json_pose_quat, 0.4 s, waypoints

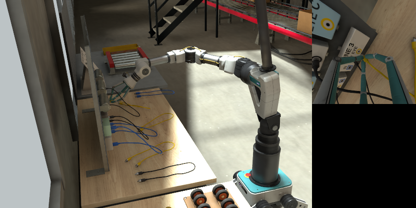R 886 -440 96, 79 0 -62, -62 0 -79, 8, tips 0 -8 197, 11 4 199, -11 4 199. Base. Camera 1005 1561 986, -18 -88 -43, -97 23 -7
{"arm": {"position": [0.886, -0.440, 0.096], "rotation": [0.310, -0.635, 0.637, -0.309], "gripper": 0.008, "thumb": [0.000, -0.008, 0.197], "index": [0.011, 0.004, 0.199], "middle": [-0.011, 0.004, 0.199]}, "base": [0.000, 0.000, 0.000]}

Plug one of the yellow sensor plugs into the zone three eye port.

{"arm": {"position": [0.893, -0.441, 0.095], "rotation": [0.309, -0.633, 0.638, -0.312], "gripper": 0.000, "thumb": [0.000, -0.001, 0.195], "index": [-0.004, -0.002, 0.194], "middle": [0.004, -0.002, 0.194]}}
